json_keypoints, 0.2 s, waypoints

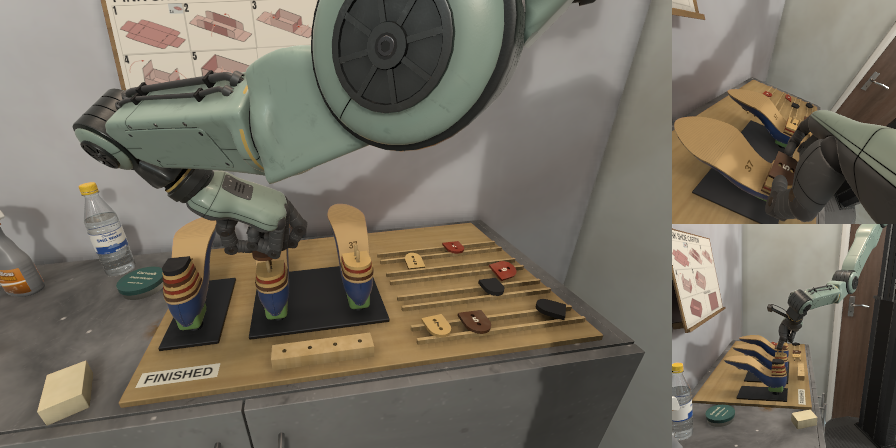R 612 175 156, 24 -11 -96, -41 -91 0, 23, tips 23 27 129, 23 83 131, 8 54 75, -14 52 68. Base. Camera 144 282 423, 80 -41 -43, -47 -88 -5
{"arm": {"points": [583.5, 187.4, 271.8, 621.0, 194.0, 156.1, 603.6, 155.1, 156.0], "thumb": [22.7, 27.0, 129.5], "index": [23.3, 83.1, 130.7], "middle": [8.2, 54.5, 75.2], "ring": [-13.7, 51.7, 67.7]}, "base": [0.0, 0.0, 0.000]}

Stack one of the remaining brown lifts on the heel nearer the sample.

{"arm": {"points": [580.7, 187.5, 268.0, 617.0, 186.6, 152.8, 606.0, 161.8, 152.8], "thumb": [23.0, 35.3, 126.3], "index": [24.8, 72.3, 126.8], "middle": [8.3, 54.5, 75.1], "ring": [-13.7, 50.9, 68.3]}, "base": [0.1, 0.0, 0.000]}
